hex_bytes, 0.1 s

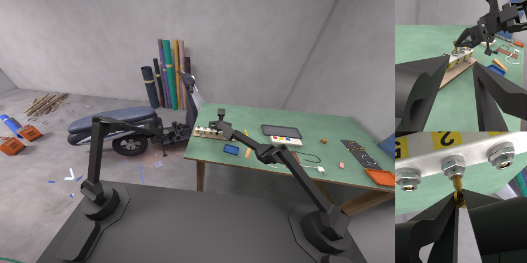R 155 617 753, 7 64 76, -99 -2 11, 6. L -58 567 674, 94 5 34, 34 0 -94, 26. Camera 1514, 0 66 75, 100 0 0

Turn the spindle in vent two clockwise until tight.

8048037FD84D75A832EE080080080080080080099E
